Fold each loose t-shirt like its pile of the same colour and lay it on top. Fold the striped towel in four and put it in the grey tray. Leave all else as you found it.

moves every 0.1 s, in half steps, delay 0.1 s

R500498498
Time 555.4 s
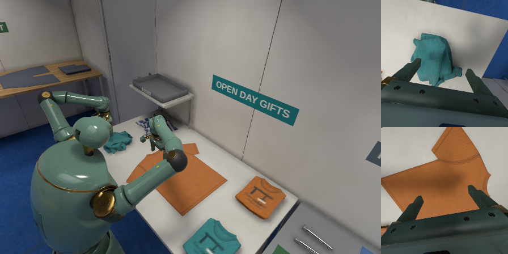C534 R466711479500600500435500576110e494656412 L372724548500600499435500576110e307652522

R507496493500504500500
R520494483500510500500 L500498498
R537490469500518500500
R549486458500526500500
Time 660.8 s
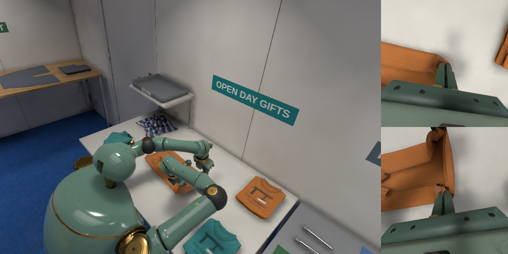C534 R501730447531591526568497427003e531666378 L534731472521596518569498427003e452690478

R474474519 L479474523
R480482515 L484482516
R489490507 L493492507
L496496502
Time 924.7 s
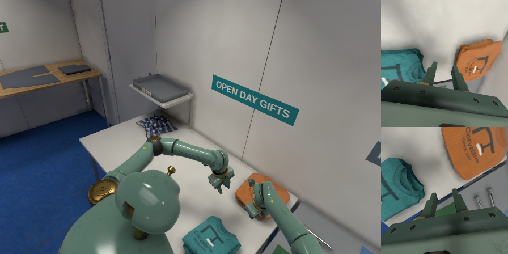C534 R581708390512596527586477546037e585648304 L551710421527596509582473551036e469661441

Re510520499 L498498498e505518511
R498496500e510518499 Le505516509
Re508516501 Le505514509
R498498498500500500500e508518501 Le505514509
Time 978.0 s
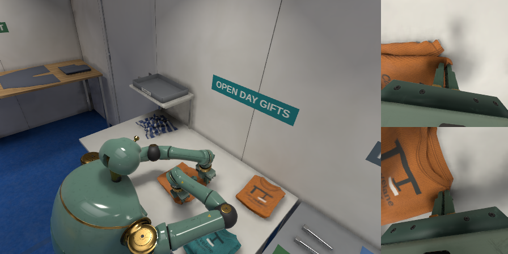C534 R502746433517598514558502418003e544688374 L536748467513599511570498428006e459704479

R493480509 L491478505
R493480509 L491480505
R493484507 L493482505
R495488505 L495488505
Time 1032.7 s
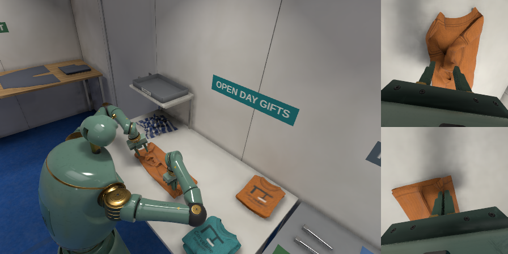C534 R491740448501600501425502434003e515697380 L438734509523596515588473540044e377684554

R518508516493500509500
R518514514495500509500
R515516510495500507500
R511514509495500505500
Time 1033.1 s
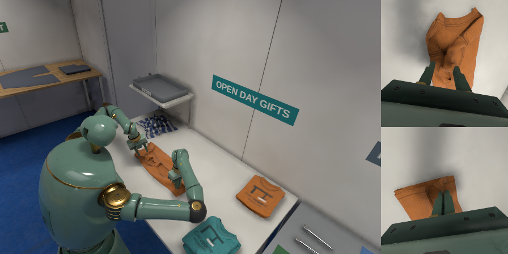C534 R495742452495600496425494434003e516697384 L438734509523596515588473540044e377684554

R507512507497500504500
R504508501498500502500
hold
hold
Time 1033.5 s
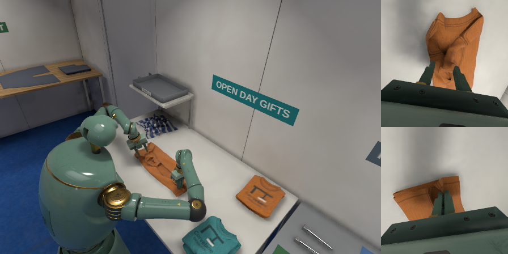C534 R497745453492599493425489434003e516698386 L438734509523596515588473540044e377684554

hold
hold
R498502500497500504500
R498506500495500507500
R496508499495500507500
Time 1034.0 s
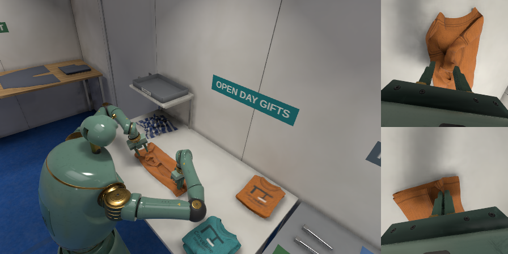C534 R497745453491599493425488435003e516698386 L438734509523596515588473540044e377684554

R496506499495500507500
R496504499
hold
hold
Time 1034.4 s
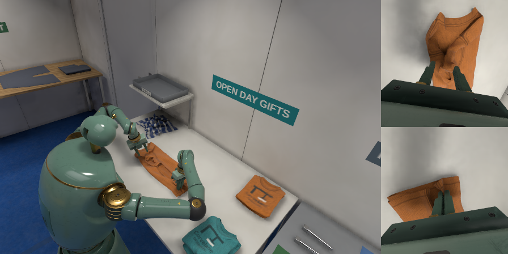C534 R496747453486598489426483435003e516699387 L438734509523596515588473540044e377684554

hold
R500498500500500500515
R500498500500500500509
hold
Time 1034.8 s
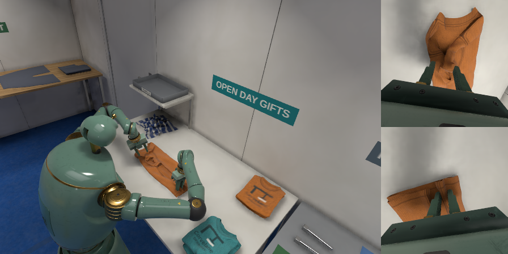C534 R496747453487599489426483435018e516699387 L438734509523596515588473540044e377684554

hold
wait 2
R502500502498500500506
R509500505
R513500508500500500516
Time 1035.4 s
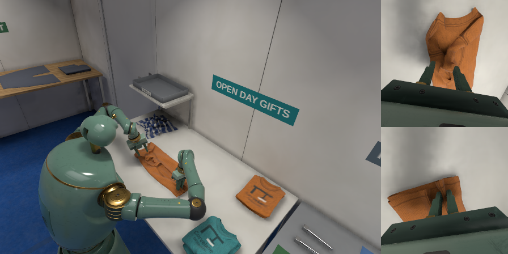C534 R497747453486598488426482435012e516699388 L438734509523596515588473540044e377684554

R513498510
R518496514
R525494521
R523482523
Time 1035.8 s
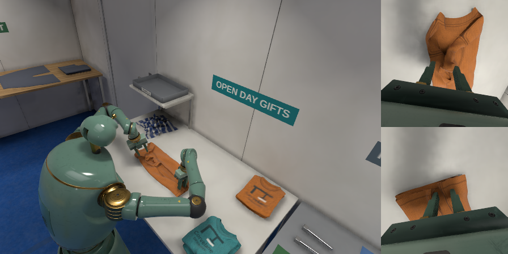C534 R501746456486598489426482435028e516698390 L438734509523596515588473540044e377684554

R517462520
R508460513
R503480506
hold
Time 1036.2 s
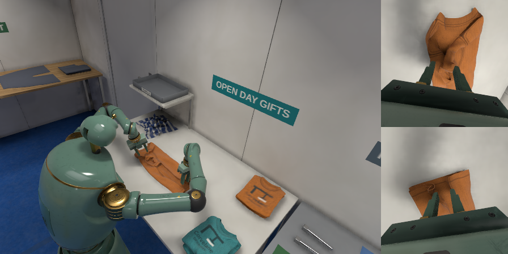C534 R504740460486598489426482435028e515694394 L438734509523596515588473540044e377683554

hold
hold
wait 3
R498490498502494498505 L502492502500504502503
R496480497505486495507 L504484503501508506496
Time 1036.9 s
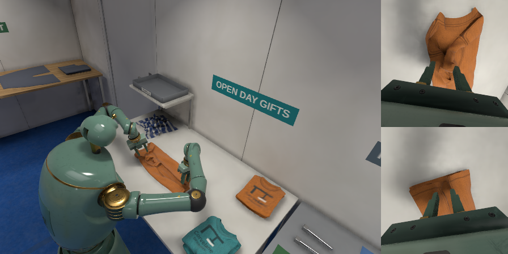C534 R504740460486598489426482435028e515694394 L438734509523596515588473540044e377684554

R494470497507480495500 L509478505501514508500
R492468497509474493503 L513476508501518510495
R489470495511470491500 L520478512501520512500
R487476494511468491500 L526480515501524512500
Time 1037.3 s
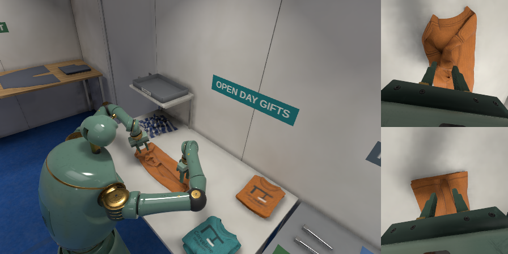C534 R503735460492599492435489425038e515690392 L440730511519597514592478531038e378681553

R485484494511466489500 L536486516501530510500
R481488494508466487500 L546490516501534508500
R479490493508466487500 L556492515501534508500
R477492493508468487500 L562492514501534508500
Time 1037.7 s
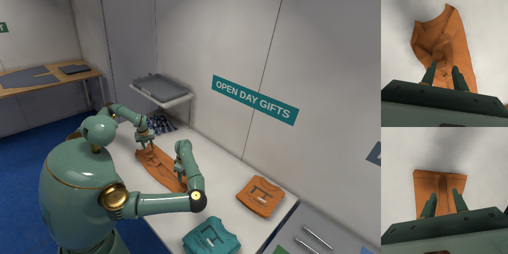C534 R500731458502600499456500410038e516688389 L448727514514598511598485510038e383682552

R477492493508468487500 L566492512503534506500
R475492495508466487500 L565494508503534506500
R475494497508466487500 L563496504501534506500
R476496499506468487500 L558496499501534506500
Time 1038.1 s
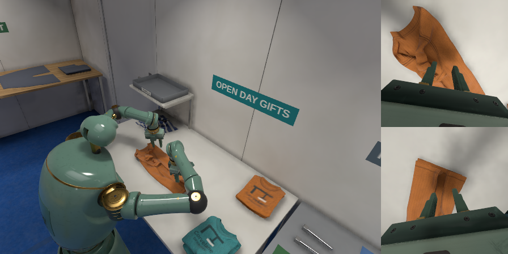C534 R495730457511599507480509403038e515686386 L461726517510599508598491485038e394684548

R478498501504468487500 L552498494503534506500
R480498502504468485500 L549500488502532504500
R480498502502466484500 L546500482502528502500
R478500505500466484500 L546502480502528502500
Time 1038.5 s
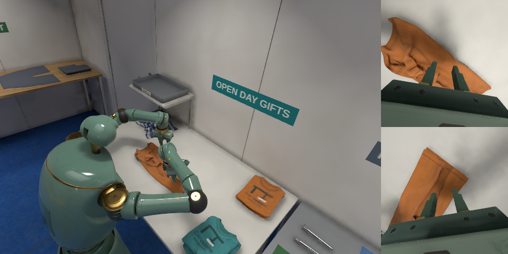C534 R490730457519597515505514401038e515685386 L473726516507600506592496461038e405686541

R477500509500468484500 L545504476502528502500
R479502511502468484500 L547506472502528500500
R479502511502468484500 L546506466502528500500
R482502514500468482500 L545508460502528502500e548520450
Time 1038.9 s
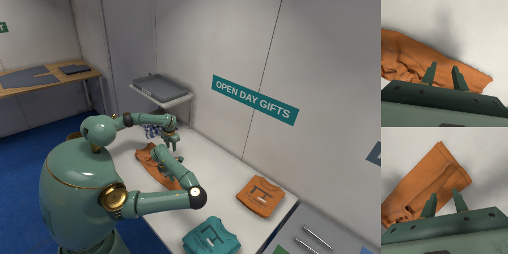C534 R486730459526594521531512406038e515682390 L483727511506600506582498442038e414689534

R482504518500470484500 L546510452502524500500
R483506522498472486500 L545516442502518500500
R485508524496474486500 L544520434502514500500
R487510524497478488500 L542524432502510500500
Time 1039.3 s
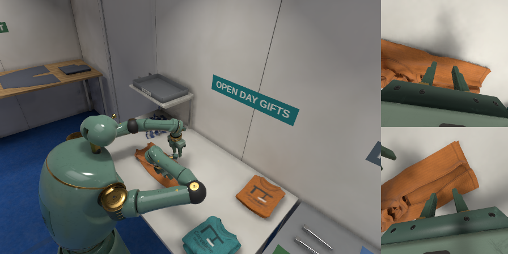C534 R482731463532591527553507415038e514680395 L493730501506600505570500428038e424692522

R489510522497482492500 L535522441502508498500
R492508515499486494500 L524518453502506498500
R495502509500494496500 L513508472
R496500502500498498500 L505502489500500498500
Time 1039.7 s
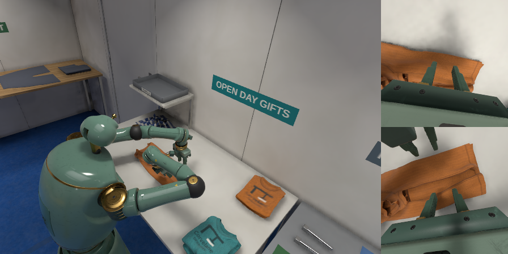C534 R480734467534589529564501423038e513680401 L501734489506600506565501424038e431694510

hold
hold
B500499500
B500491500
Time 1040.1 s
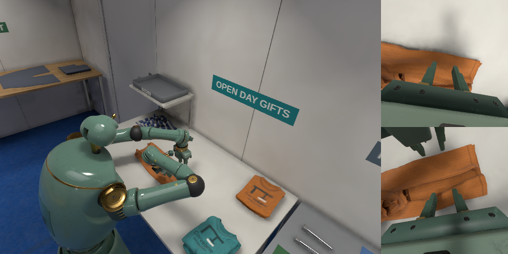C534 R480734468535589530565500424038e513680401 L501735488507600506565500424038e431695509

B500478500
B500465500
B500457500
B500456500
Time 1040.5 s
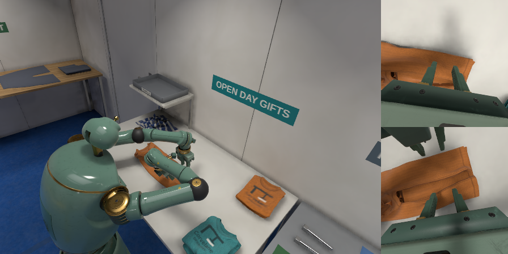C534 R485734461535589529565500424038e519680395 L507735481507600505565500424038e437695502

B500461500
B500473500
hold
hold
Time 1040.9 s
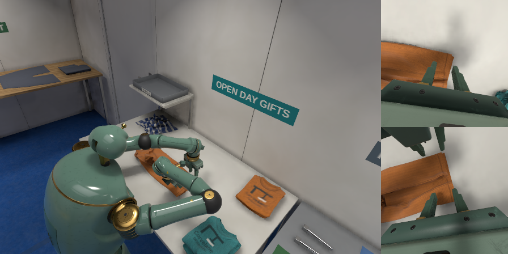C534 R496734449535589530565500424038e529680383 L517735469506600506565500424038e447695490

R496500502 L496500502
R503516496500502502500 L501518496
R505534491499504504500 L503534492500502500500
R505542493497504504500 L501542496
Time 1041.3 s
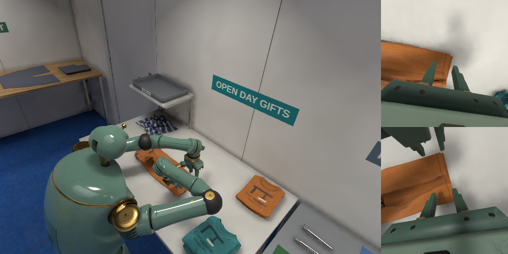C534 R496735448534589529564500423038e529681382 L518736468507600506565500424038e448696490

R503538496499504504500 L500540496500502500500
R501522496 L500524496500502500500
hold
L498498498
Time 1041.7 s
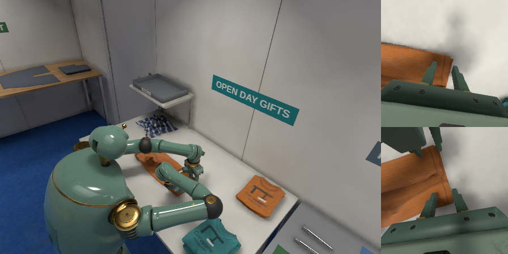C534 R497743447532591527562501422038e530686381 L518744467506600505564500423038e447701489

hold
R500500498 L500500500
R500504498 L500504500
R500508498 L500508498
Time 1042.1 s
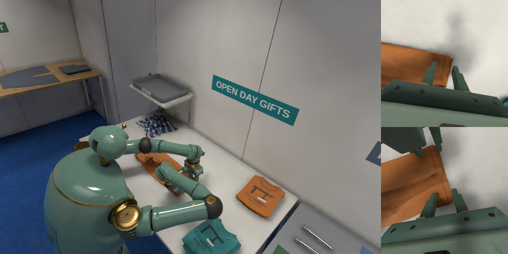C534 R497743447532590527562501422038e530686381 L518744467507600505563500423038e447701489

R500510498 L500510498
R500510498 L500510498
R500510498 L500510498
R500510498 L500510498
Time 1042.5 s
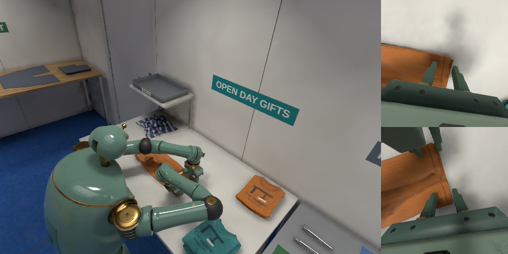C534 R497745447532590528562501422038e530687381 L518746467507600505563500423038e447702489

R500510498 L500510498
R500510498 L500510500
R500510500498500500500 L500510500
R500508500 L500508498
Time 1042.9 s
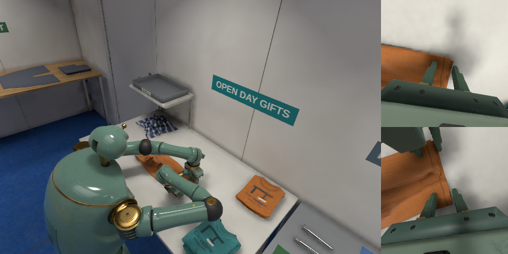C534 R498747447532591528562501422038e531689380 L518749467507600505563500423038e447704489

R500498498500500500500 L500498500
L500494500
hold
hold
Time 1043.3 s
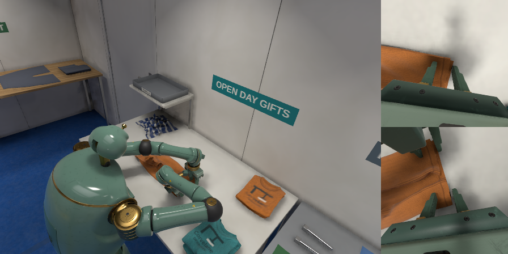C534 R498747447532591527562502422038e531689380 L518749467507600505563500423038e447704488

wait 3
R500502500 L498502498
L500504498
R500504498 L500506500
R500504498 L500506500
